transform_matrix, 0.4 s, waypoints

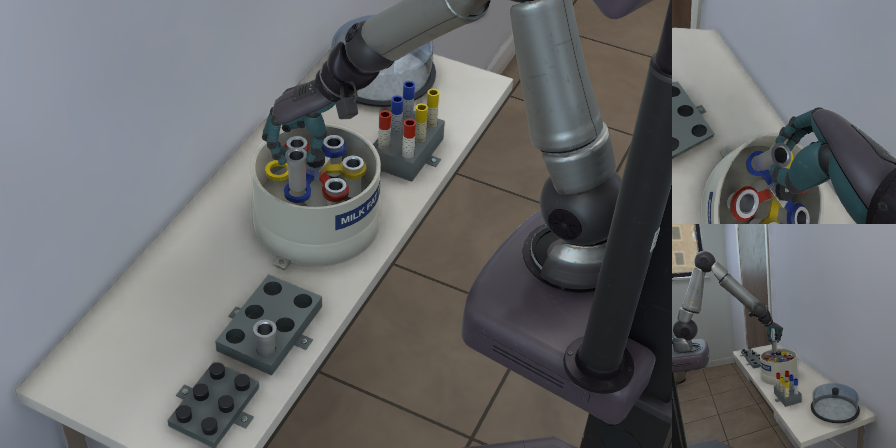R 528 40 199, 1 0 -100, 85 53 0, 27, tips 15 26 124, 24 69 125, 5 67 125, -10 43 56, -22 42 51. Base. Camera -320 1060 1365, 43 -56 -71, -80 -60 0
matrix: -0.530 0.848 0.006 0.528 0.848 0.530 0.000 0.040 -0.003 0.005 -1.000 0.199; gripper: 0.027; thumb: 0.015 0.026 0.124; index: 0.024 0.069 0.125; middle: 0.005 0.067 0.125; ring: -0.010 0.043 0.056; little: -0.022 0.042 0.051
base: 0.000 0.000 0.000

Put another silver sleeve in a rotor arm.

matrix: -0.529 0.848 0.017 0.527 0.848 0.529 0.001 0.040 -0.008 0.015 -1.000 0.172; gripper: 0.012; thumb: 0.016 0.042 0.120; index: 0.023 0.060 0.123; middle: 0.005 0.059 0.122; little: -0.021 0.041 0.051
